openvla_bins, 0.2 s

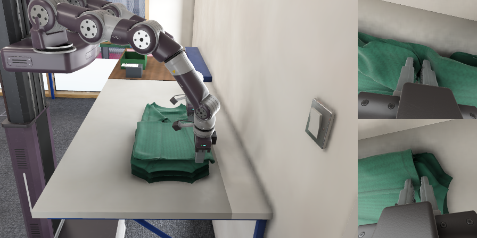R 72 134 1066, -6 76 65, 3 65 -76, 15. L 55 26 1396, -5 85 52, 4 52 -85, 16. Base. Camera 632, 5 -91 -41

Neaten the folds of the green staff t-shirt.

128 128 128 128 128 128 41 128 128 128 128 128 128 44 128 128 128
